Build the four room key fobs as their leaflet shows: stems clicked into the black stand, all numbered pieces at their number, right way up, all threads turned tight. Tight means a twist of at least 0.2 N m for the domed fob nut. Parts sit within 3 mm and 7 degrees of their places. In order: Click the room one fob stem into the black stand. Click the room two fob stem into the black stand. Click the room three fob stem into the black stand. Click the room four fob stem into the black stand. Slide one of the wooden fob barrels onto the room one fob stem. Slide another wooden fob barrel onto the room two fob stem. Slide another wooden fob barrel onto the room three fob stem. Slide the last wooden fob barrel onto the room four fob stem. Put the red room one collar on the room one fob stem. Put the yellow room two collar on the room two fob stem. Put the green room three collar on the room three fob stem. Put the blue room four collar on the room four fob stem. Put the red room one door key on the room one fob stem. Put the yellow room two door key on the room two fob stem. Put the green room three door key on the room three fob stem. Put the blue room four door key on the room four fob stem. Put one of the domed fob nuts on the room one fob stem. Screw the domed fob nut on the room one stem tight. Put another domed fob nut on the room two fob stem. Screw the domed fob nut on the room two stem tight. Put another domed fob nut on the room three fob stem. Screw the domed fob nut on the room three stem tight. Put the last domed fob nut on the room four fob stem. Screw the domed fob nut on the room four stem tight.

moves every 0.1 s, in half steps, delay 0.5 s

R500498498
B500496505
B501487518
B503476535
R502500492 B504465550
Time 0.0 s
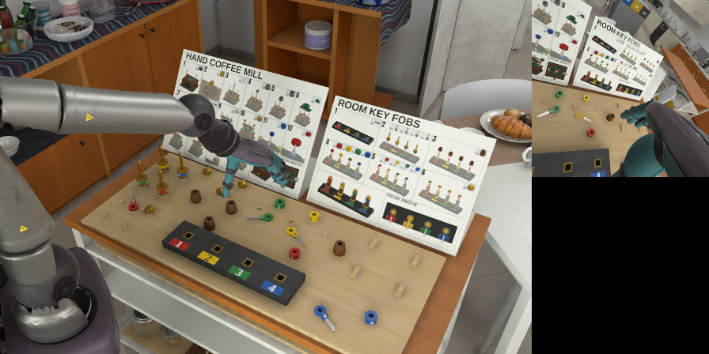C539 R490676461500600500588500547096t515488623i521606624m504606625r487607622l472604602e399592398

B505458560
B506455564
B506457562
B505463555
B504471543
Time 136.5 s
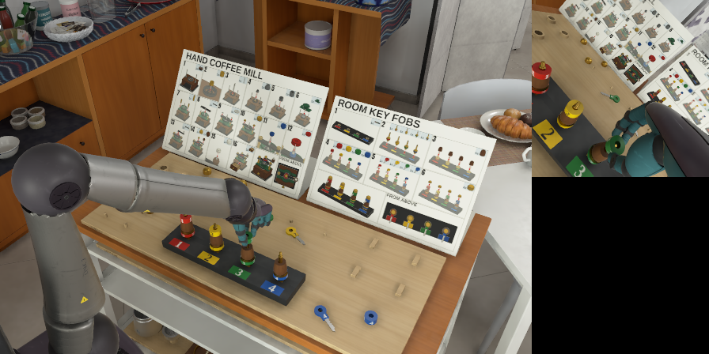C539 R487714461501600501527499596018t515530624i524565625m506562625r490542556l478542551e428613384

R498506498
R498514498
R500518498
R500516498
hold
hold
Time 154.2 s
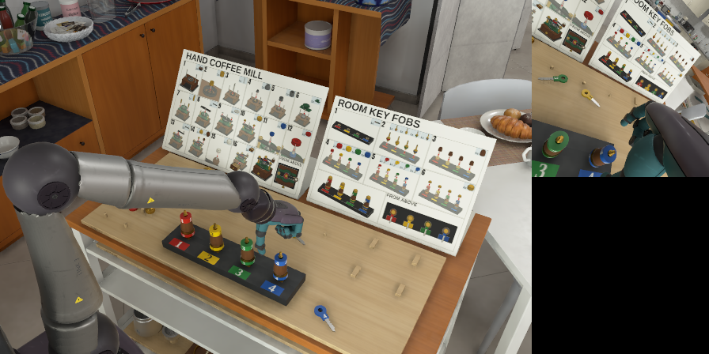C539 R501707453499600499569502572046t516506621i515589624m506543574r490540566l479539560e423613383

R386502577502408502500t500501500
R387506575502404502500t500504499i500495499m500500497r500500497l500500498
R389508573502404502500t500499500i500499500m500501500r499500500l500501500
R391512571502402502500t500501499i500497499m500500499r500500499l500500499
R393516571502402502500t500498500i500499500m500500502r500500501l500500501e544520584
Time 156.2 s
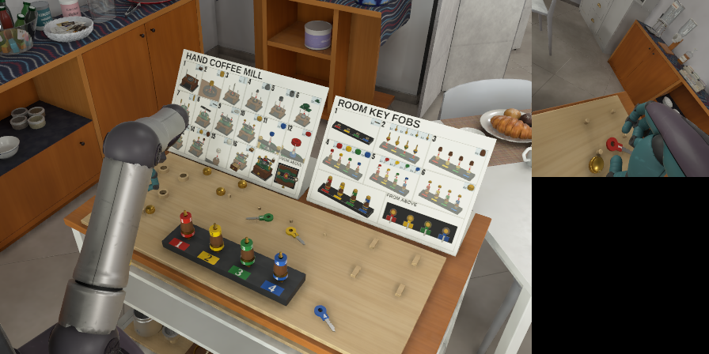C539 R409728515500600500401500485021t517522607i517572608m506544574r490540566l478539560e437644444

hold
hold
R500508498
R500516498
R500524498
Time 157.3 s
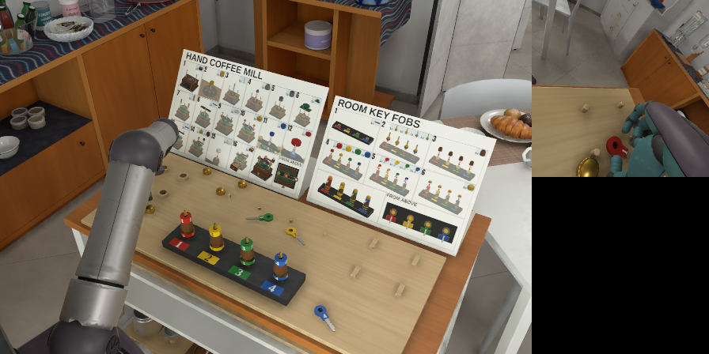C539 R405741518500600500403500476021t517522607i517572608m506544574r490540566l478539560e436650449

hold
hold
Rt500505500i500496501
hold
R500502498500500500500i500495501
Rt500503500i500495500
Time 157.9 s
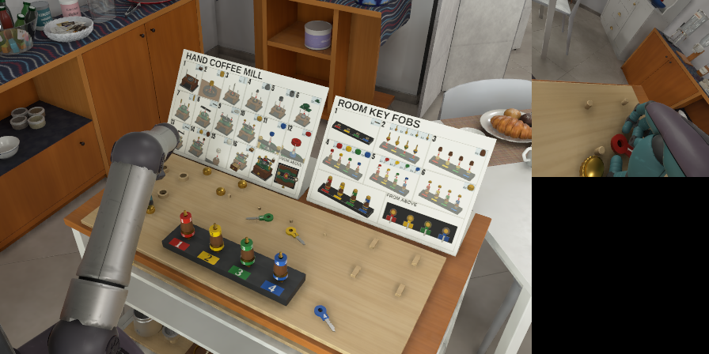C539 R404743518500600500403500476021t517522607i517571607m506544574r490540566l478539560e437651450

Ri500495500
Rt500497500i501495500
Rt500497500i500499500
Rt500500499i500498499m500500499r500500499l500500499
Rt500505498i500496498m500500497r500500497l501500497
hold
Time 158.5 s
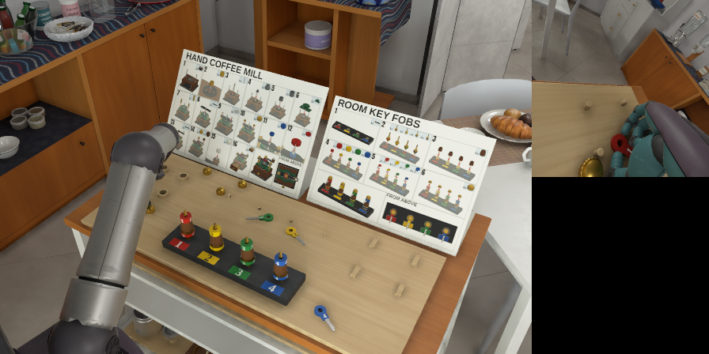C539 R404743518500600500403500476013t517527607i517567608m506544574r490540566l478539560e437652450

R502492496i501496499m500500497r500500497
R502478496m500500497r500500497l501501497
R506458492500510500500t501504499i501496499m500500497
R515438485500526500500i500495499m500500497r500500497
R525432477500548500500m500500497r500500497l500500498
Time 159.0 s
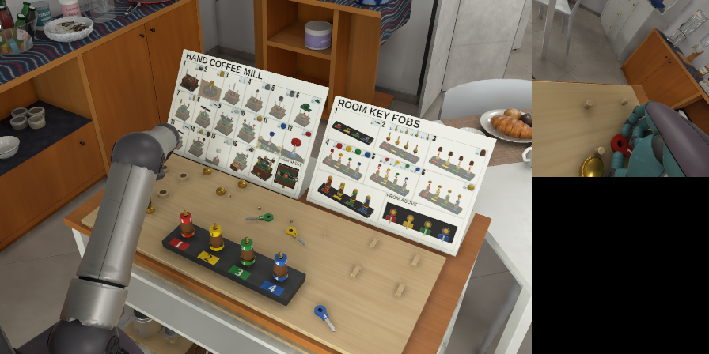C539 R404743518500600500403500476012t517527605i518565607m506544572r490540564l479539557e437652450

R533436471500568500500
R533448471500582500500i501495498m500500497r500501497l500500498e496416414
R533456471500590500500e484420409
R531462473500592500500e474426411
R531466473500594500500m500501498r499501499l500501499
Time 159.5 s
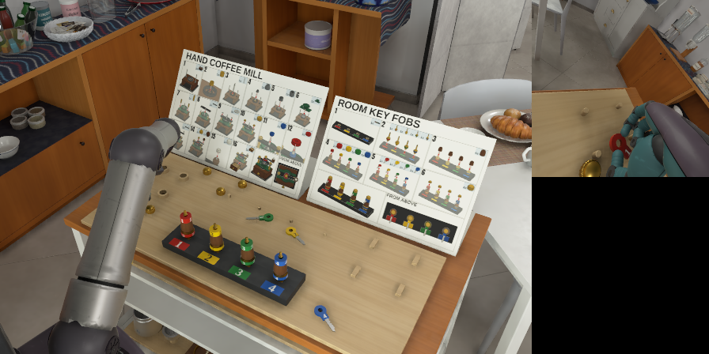C539 R407735516500600500401500489011t518528606i518565608m506544567r490540560l479540554e438644444

R529468473502594500500
R529472473502594500500
R529472473500594500500t499503499r500502499l500501499
R529474475500594498500
R527476477500590498500
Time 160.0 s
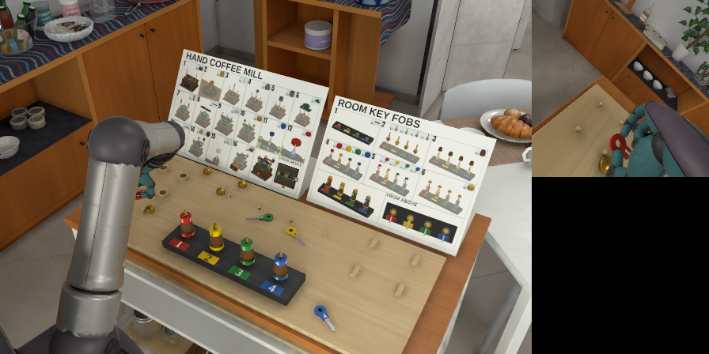C539 R414725511500600499414500552011t518528606i518565608m506544564r490541557l479540552e435627425

R525478477500584498500
R523480479500578498500
R523482479500574498500
R521484481502572498500
R523484481500572498500e407508482
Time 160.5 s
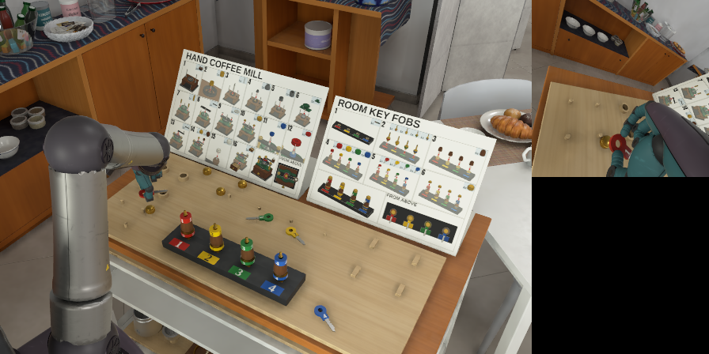C539 R420720506500600499469501595012t517528607i518564608m506545563r490543556l478542551e424618409

R525484481500576498500
R527482479500580498500
R529480477500586496500
R531480475500590496500e410530508
R533480473498594496500e425532519
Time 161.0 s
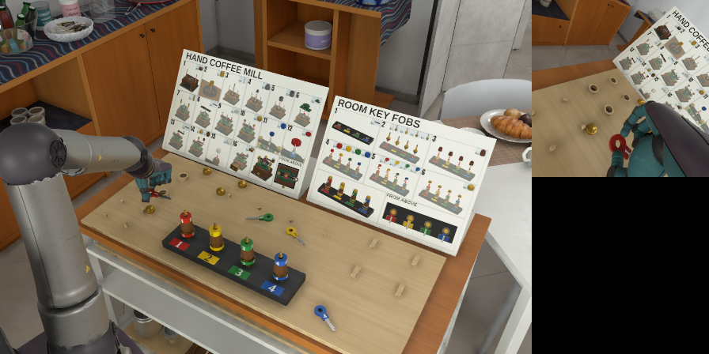C539 R425717502499600500525500597012t517528607i518564608m506545563r490543556l478542551e408616401

R535482472498596498500
R537484470498596498500
R539486468498594498500
R542490466498594498500
R546492462496592498500
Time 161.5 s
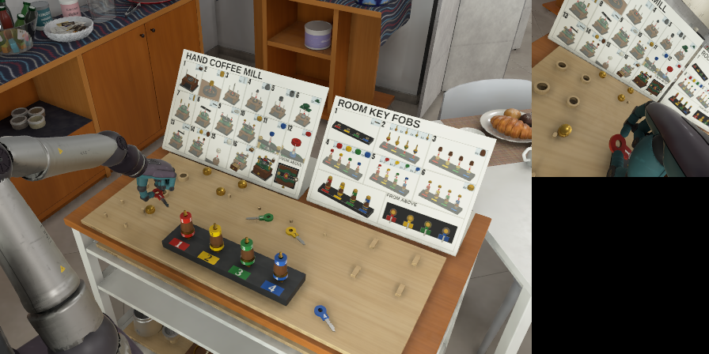C539 R431713497498600501577501563012t517528607i518564608m506545563r490543556l478542551e389621401

R552498458496588498500
R554502454496580500500
R544514462498554500500
R529522475
R513520487
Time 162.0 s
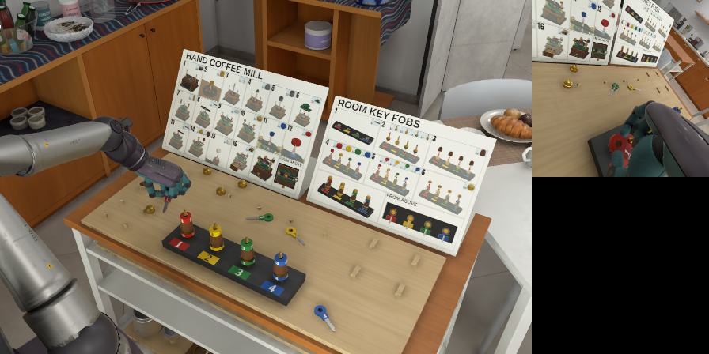C539 R440711490499600501600501498012t517528607i518564608m506545563r490543556l478542551e377631411

hold
hold
hold
R500498498
hold
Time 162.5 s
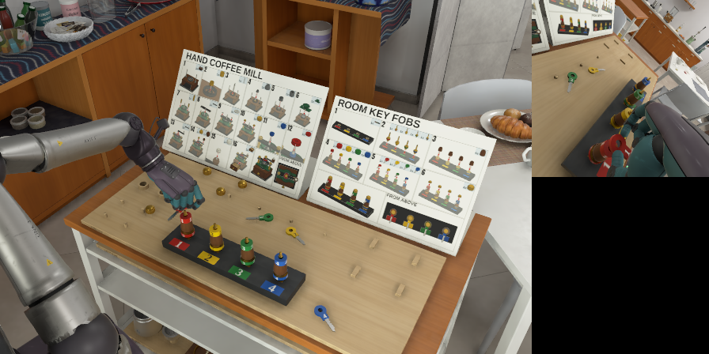C539 R448714484500600500592500462012t517528607i518564608m506545563r490543556l478542551e376636420

R500502496500496500500
R500508494498490504500
R498514492496484504500
R498516494496482506500
R498516494498486504500
R500514496
R500512496
R500510498
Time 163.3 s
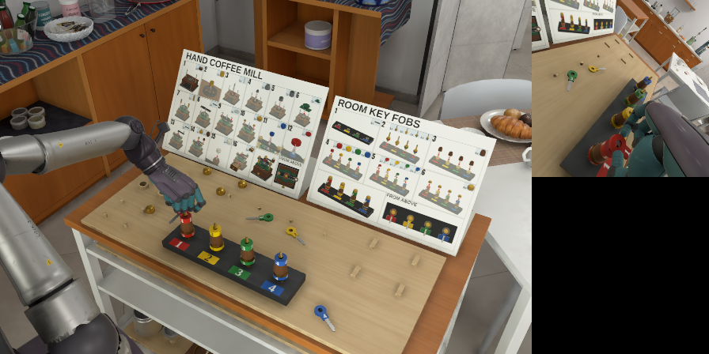C539 R448715483499600499594501465012t517528607i518564608m506545563r490543556l478542551e376635419

R500508498
hold
hold
R502502496500494500500
R502502496498490500500
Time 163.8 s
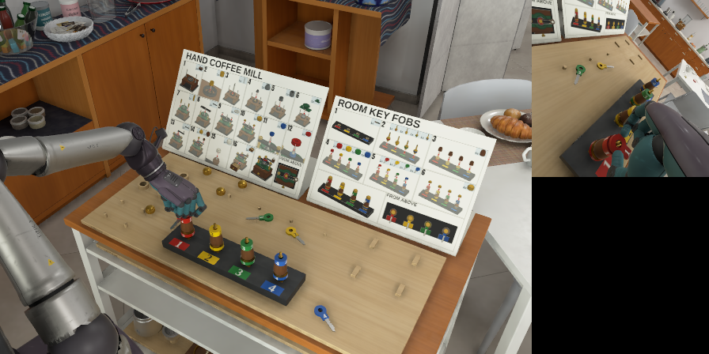C539 R447719483497600497596502472012t517528607i518564608m506545563r490543556l478542551e377635419

R500502496498490500500
R500502498
hold
hold
Rt500502499i500497499
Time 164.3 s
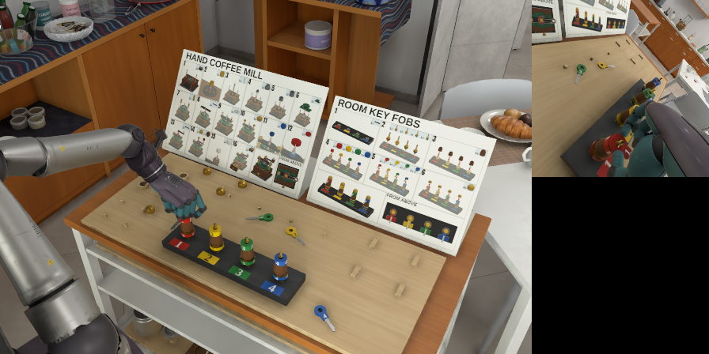C539 R447719483497600498596502474011t517528606i518565608m506545563r490543556l478542551e377635419

Rt500500501i500499500
Rt500498500i500502500
Rt500495501i500504500
Rt499493500i499507499m500499503r500499502l500499501
Ri499506500m500500506r500497503l501497503
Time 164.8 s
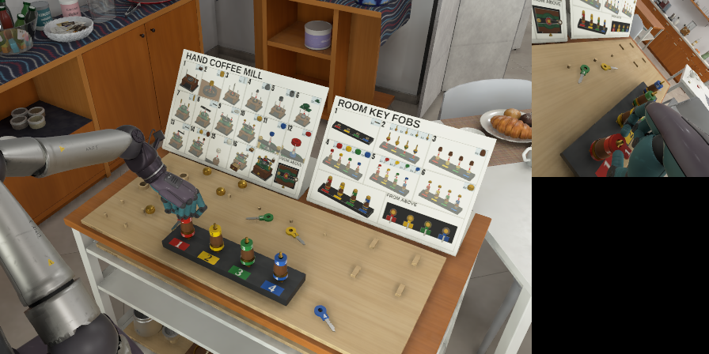C539 R447719483497600497597502477011t517528606i518565608m506545563r490543556l478542551e377634418

Rt499498500i499503500m500500506r500499505l500499504
Rm500500506r500499503l500499503
Rm500499505r500500502l500500506
R500496498m500499504r500501504
R500490498m500500503r500500504
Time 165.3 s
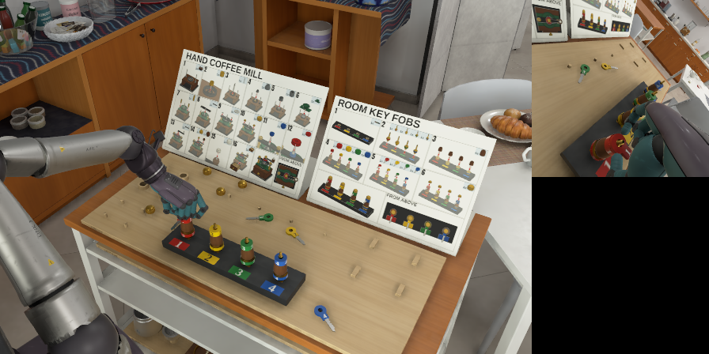C539 R447720483497600497597502477021t517522607i517571607m506544566r490542557l478541552e377634418

R502478498
R516468499502498500500m500500501
R544460504502494500500r500499501
R576466509502486500500
R601480515502474500500r500499501
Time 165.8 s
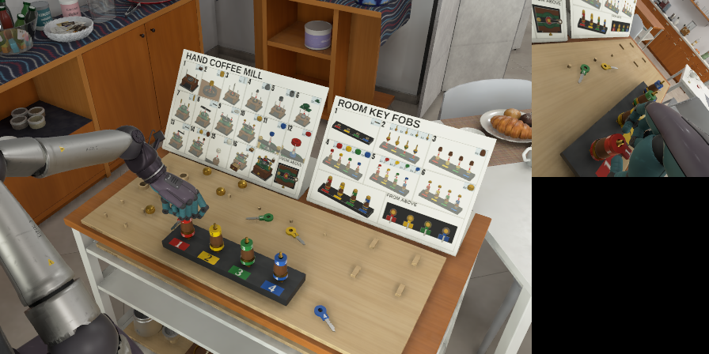C539 R447719483497600497597502477021t516522607i517572608m506543573r490542563l478540559e377634418

R615498515502464500500r500500501
R619510515502458498500
R621522515504452498500
R619530515504450498500
R617538515504448498500
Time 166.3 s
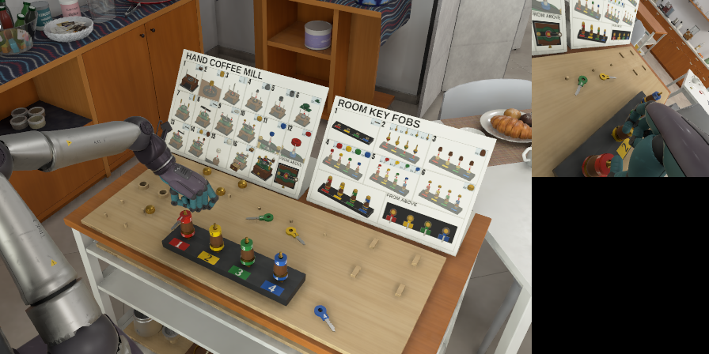C539 R458713484497600497599503484021t516522607i517572608m506543574r490540565l478540559e383631419

R615544515504448498500
R613550515506450498500
R609554515506454498500
R604560513504460498500
R594564512504468498500
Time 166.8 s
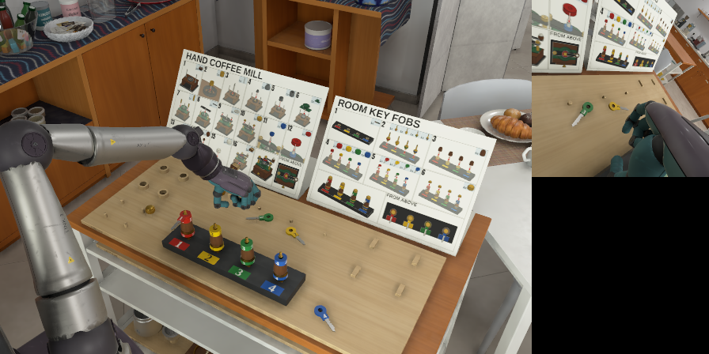C539 R484718488498600498598502519021t516522607i517572608m506543574r490540566l478540559e402628425

R574562509504478498500
R544552504
R518536501l501499500
R504520498
R500508498500500500500
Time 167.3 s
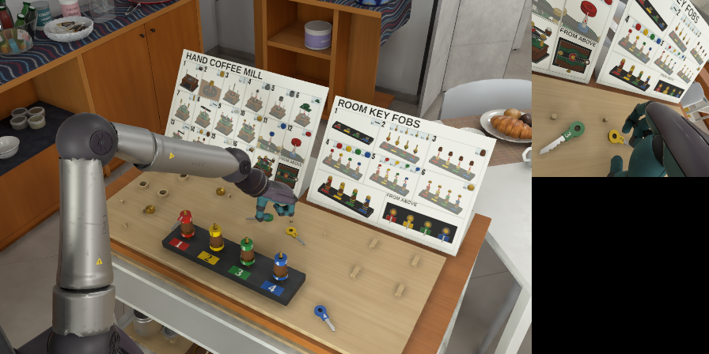C539 R507730492499600499587501550021t516522607i517572608m506543574r490540566l478540559e428629429

hold
hold
hold
R500508498
R502518498
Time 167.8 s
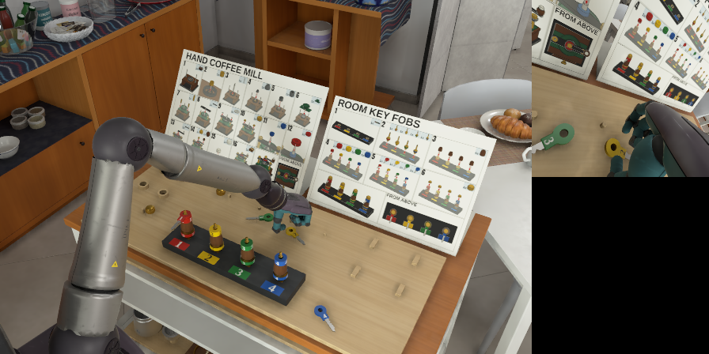C539 R513738493500600500584500554021t516522607i517572608m506543574r490540566l479539559e437632431

R502524498
R502524496
R500520496
R500516496
R500510498
R500504498
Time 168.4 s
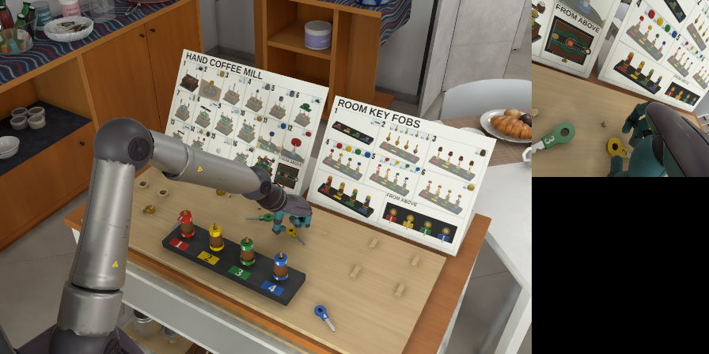C539 R513740493500600500584500554021t516522607i517572608m506543574r490540566l479539559e438633433

Rt501500500
hold
Ri500501501
Rt501500500
Rt501505500i500496501
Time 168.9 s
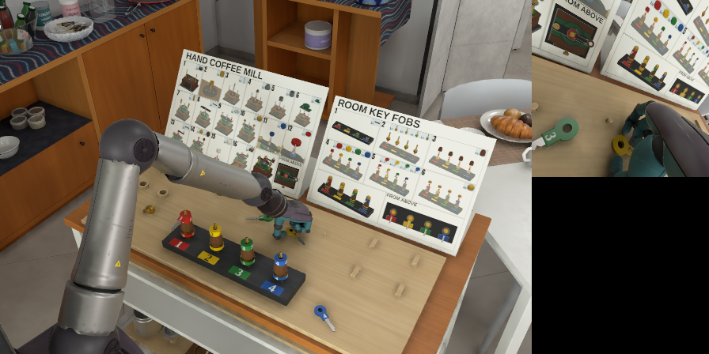C539 R513743493500600500584500554021t516522607i517571607m506543574r490540566l479539559e439634434

hold
Ri501496501
Rt500503500i500495500
Ri501495500
Rt500497500i501495500
Rt500498500i500500501
Rt500500499i500498499m500500499r500500499
Rt500505498i500496498m500500497r500500497l500500498
Rl501500497
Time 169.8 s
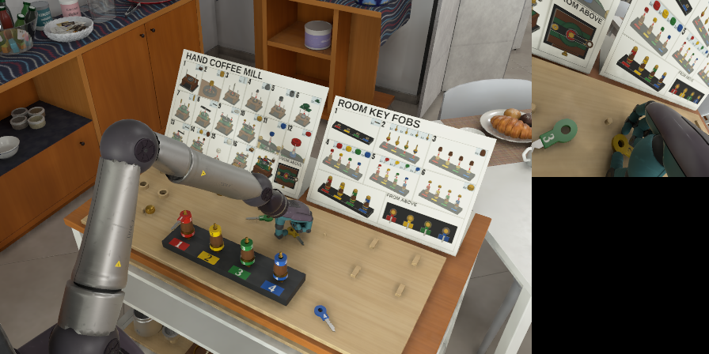C539 R514743493500600500584500554014t517527607i517568607m506543574r490540566l479539559e439634434

R498494496m500500497r500500497
R498482498i500496500m500500497r500500497l501501497
R492460494500502500500m500500497r500500497
R480434489500508500500i501495499m500500497r500500497l500500498
R461418478500522500500t500504499i501494498m500500497r500500497l500500498
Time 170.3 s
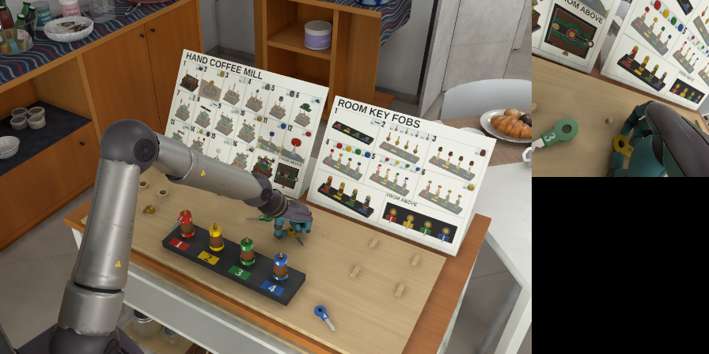C539 R513743493500600500584500554012t517527606i518565606m506543572r490540564l479539558e439634434

R441410471500540500500
R424414465500558500500m500500497r500501497l500501498
R414418460500570500500
R408424456500578500500
R404430454500582498500m500501498r499501499l500501499
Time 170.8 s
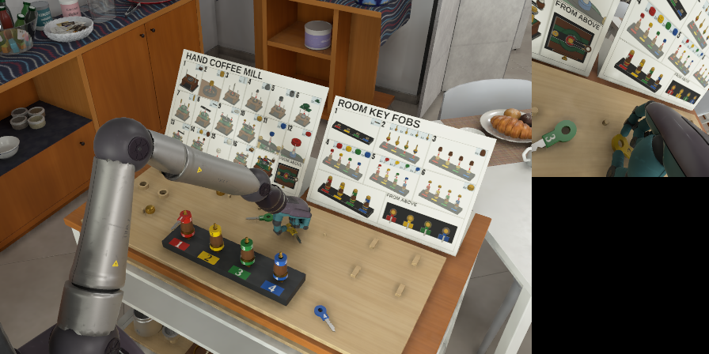C539 R511736492500600500586500551011t517528606i517565608m506544568r490540560l479539554e432630431

R398442451498582498500
R392454449498578500500
R392468449498566500500m500501499r500502499l500501499
R396484449498552500500e423520475
R416502458498536500500
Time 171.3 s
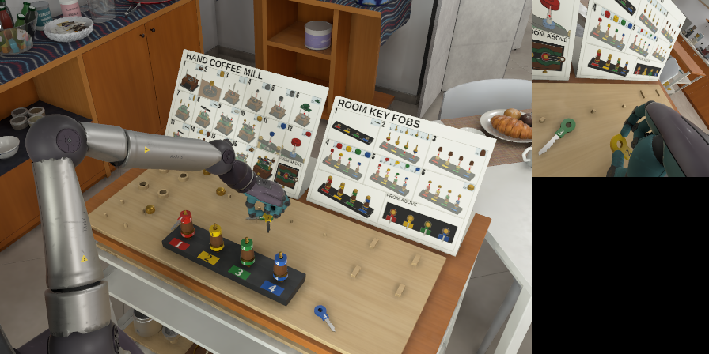C539 R494719484499600501600501508011t517528607i518565608m506544565r491541557l479540552e401630429

R447518472
R475520487
R492514494
R498506498
hold
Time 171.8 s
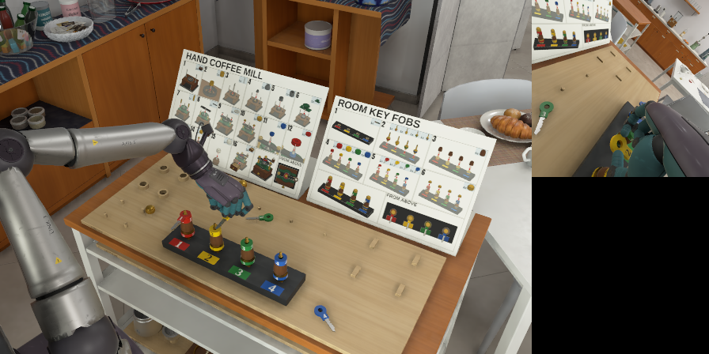C539 R472711474500600501592500460012t517528607i518565608m506545562r490543556l478542551e382634423

hold
hold
R500506496498488502500
R500514494496476504500
R500518492496470504500
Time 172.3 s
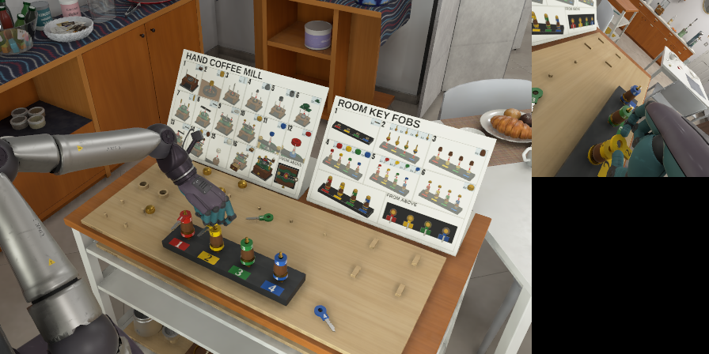C539 R467714472500600500589500455012t517528607i518565608m506545562r490543556l478542551e380636423

R500518492496474504500
R498516496498484502500
R498514498
R500512498
R502510498
hold
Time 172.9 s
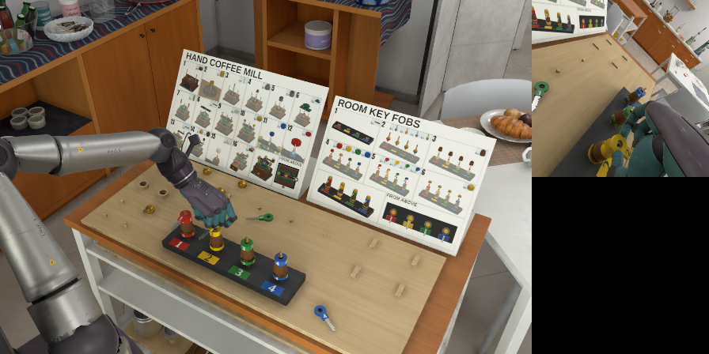C539 R467717471498600498594501466012t517528607i518565608m506545562r490543556l478542551e381633421

R500504496
hold
hold
Rt500502500i501497499
Rt500499500i500499500
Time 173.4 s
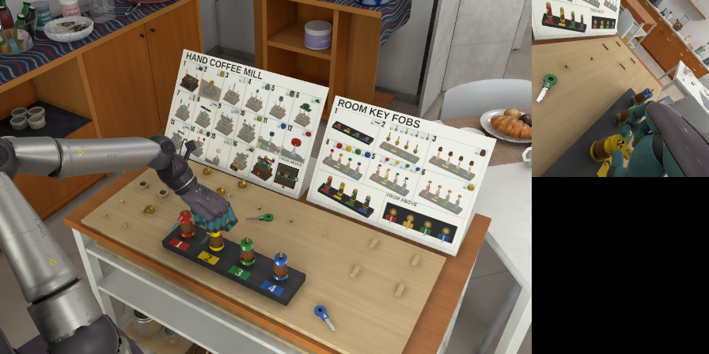C539 R467720471498600497596501471012t517528606i517565608m506545562r490543556l478542551e382633421

Rt500497500i500502500
Rt499495502i499504500
Rt499493502i499507500m500499503r500499502l500499501
Rt499496500m500499506r500497503l501497503
Rt500498499r500499505l500499504
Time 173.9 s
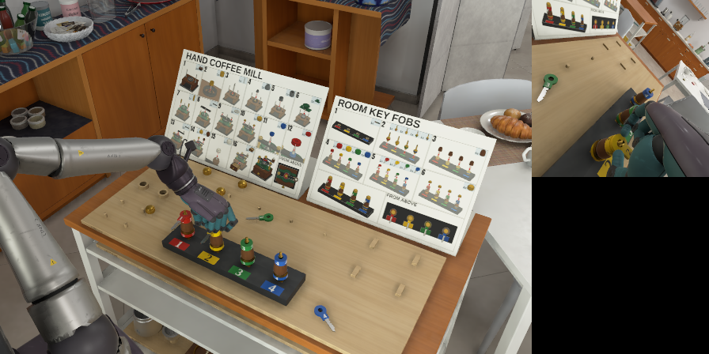C539 R467720471498600497596501471012t517529606i518565608m506545562r490543556l478542551e382633421

Rm500500506r500499503l500499503
Rm500500506r500501505l500499506
Ri500499499m500499505r500499505
R500490498r500499505
R500474498
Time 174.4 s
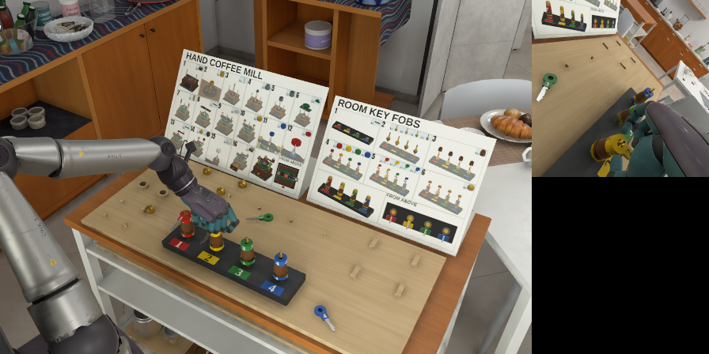C539 R467720471498600497596501471021t516522607i517572608m506544567r490541558l478540552e381634422

R514464511500488500500m500500501
R534460536502472502500
R552472556502448502500
R561490565504428502500
R557506563504412502500
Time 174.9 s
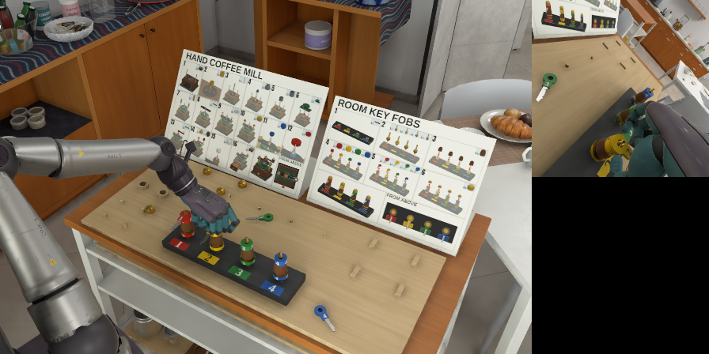C539 R467719471498600497596501471021t517522606i517572607m506543574r490540565l478539559e382633421

R554518556504406502500
R548522550506404500500
R542524546506410500500e615470479
R536522542506414498500e611480485
R534522538506422498500e607490491
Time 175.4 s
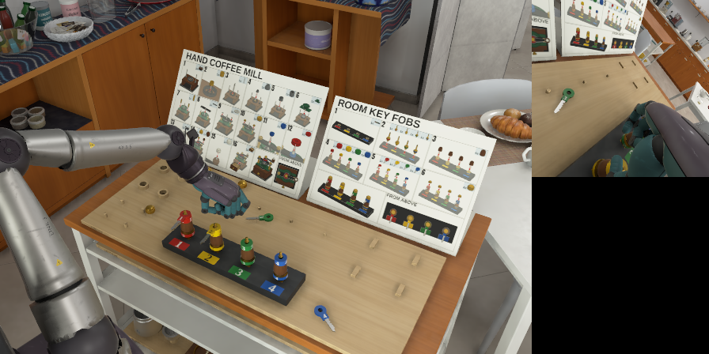C539 R475714481497600497600503503021t517522606i517572607m506543574r490540566l478539559e394627420

R533522533506428498500e606498493
R533524531506430500500e612504493
R531528533506430500500e622512493
R533532533504428500500
R536540540504428500500
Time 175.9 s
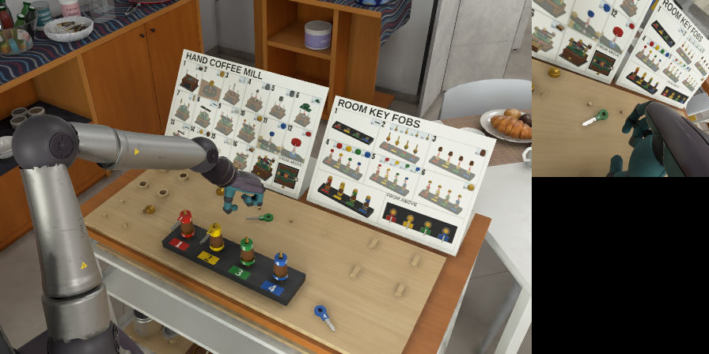C539 R485719492498600497576503565021t517522606i517572607m506543574r490540566l478539559e418621417

R542554546504426502500
R538562544504438502500
R529558529504460502500
R513542515
hold
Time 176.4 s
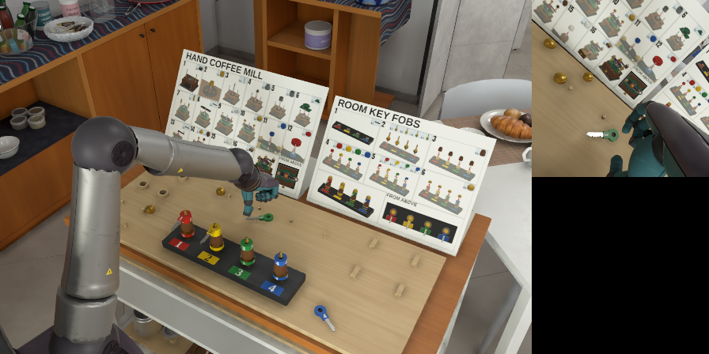C539 R492726499500600498533502594021t517522606i517572607m506543574r490540566l478539559e443624417

hold
hold
hold
R500510498
R500520498
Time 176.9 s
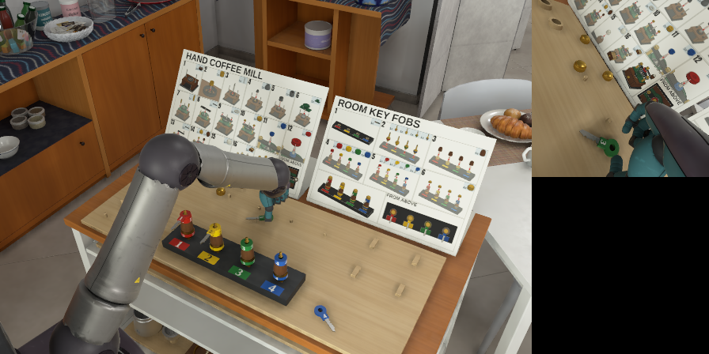C539 R498737507500600499500501600021t517522606i517572607m506543574r490540566l478539559e460634421

R500526498
R500526498
R498520498
R498516498
hold
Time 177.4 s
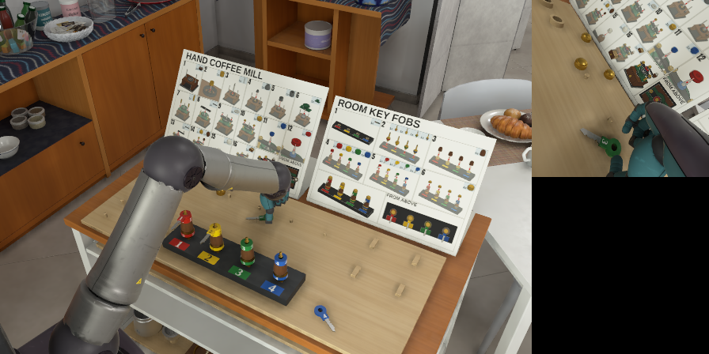C539 R498739507500600500500500600021t517522606i517572607m506543574r490540566l478539559e461635421

hold
Ri500501501
hold
hold
Rt500505500i500496501
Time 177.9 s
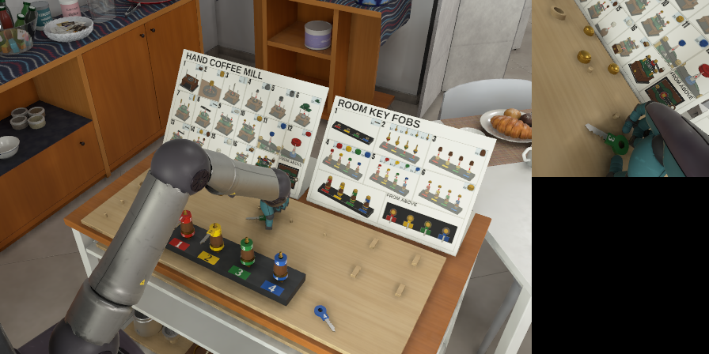C539 R498743507500600500500500600021t517522606i517571607m506543574r490540566l478539559e463637422

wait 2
Ri500495500
Rt500501500
Rt500497500i501495500
Ri500496500
Ri500496500
Ri500496501
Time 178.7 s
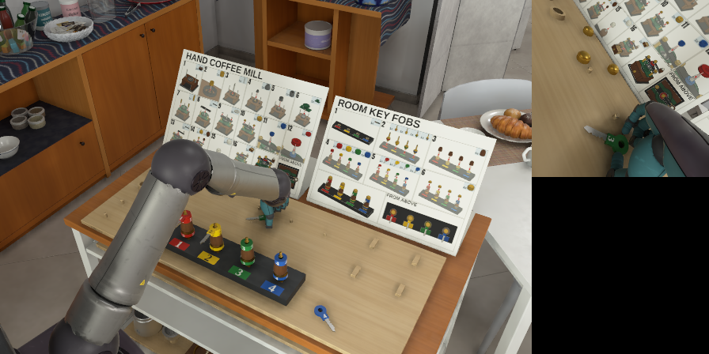C539 R498743507500600500500500600015t517526606i517569607m506543574r490540566l478539559e463637422

Ri500496501
Ri500496501
Ri501495500
hold
Rt500501500i500499500
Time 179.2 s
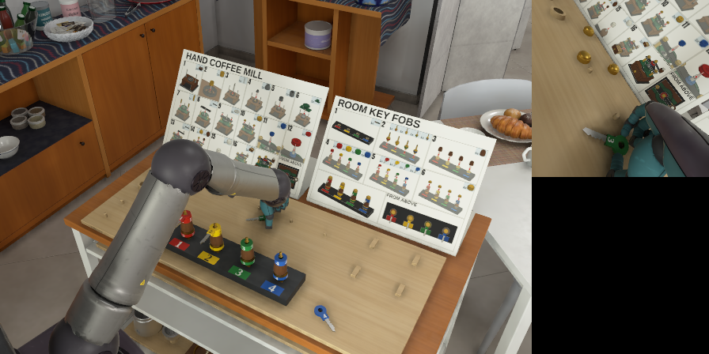C539 R498743507500600500500500600015t517524606i518565607m506543574r490540566l478539559e463637422

Rt500504499i500498499m500500498r500500498l501501499
Rt500505499i500497498m500500497r500500497l501501497
R500498496m500500497
R500486496t501504499i501495499m500500497r500500497
R498462492500496500500m500500497r500500497l501500498
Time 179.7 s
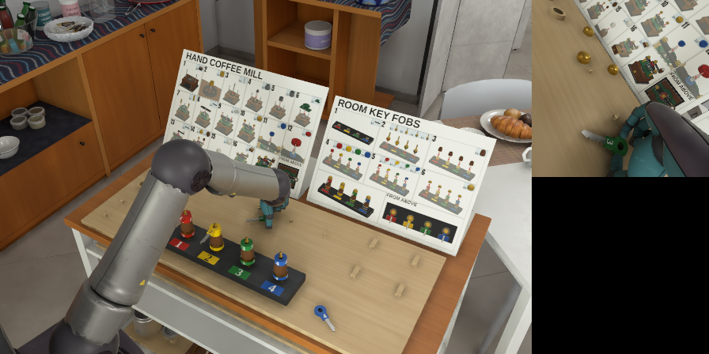C539 R498743507500600500500500600014t517523606i518562608m506543574r490540566l478539559e463637422

R497432486500490500500i501494498m500500497l501501498
R493410470502478500500t499502498m500500497r500500497l500500498
R488400451500460500500m500500497l500500498
R483402431500444500500m500500497r500501497l500500498e488466445
R480408417500430500500
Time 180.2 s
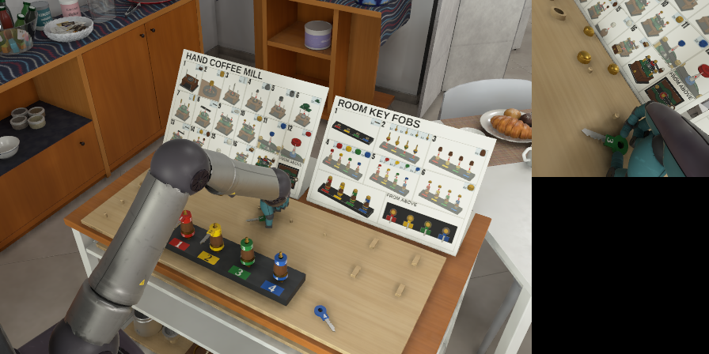C539 R498741507500600500499500600012t518527607i518563608m506544570r490540562l479540556e462636421

R476420407500422502500m500500497l500501498
R475434397500418502500m500501498r499501498
R473448389500418502500
R471462383500422502500
R469480383498434502500m500501499r500502499l500501499
